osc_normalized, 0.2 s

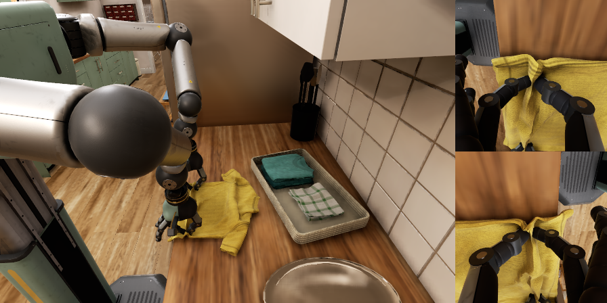R 387 -43 930, 0 9 -100, -100 2 1, 1, tips 0 -11 145, 23 78 145, 0 7 147, -23 89 140. L 390 153 929, -1 -8 -100, 100 -2 -1, 0, tips 0 12 145, 23 -82 144, 0 -6 147, -23 -82 144. Base. Camera 524 -529 1524, 0 84 -55, 100 -3 -4

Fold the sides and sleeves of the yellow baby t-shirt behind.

[0.000, 0.000, 0.000, 0.000, 0.000, 0.000, 1.00, 0.000, 0.000, 0.000, 0.000, 0.000, 0.000, 0.000, 0.000, 0.000, 0.000, 0.000, 0.000, 0.000, 0.000, 0.001, 0.000, 0.000, 0.000, 1.00, 0.000, 0.000, 0.000, 0.000, 0.017, 0.007, 0.000, 0.000, 0.000, 0.000, 0.017, 0.007, 0.000, 0.000, 0.000]
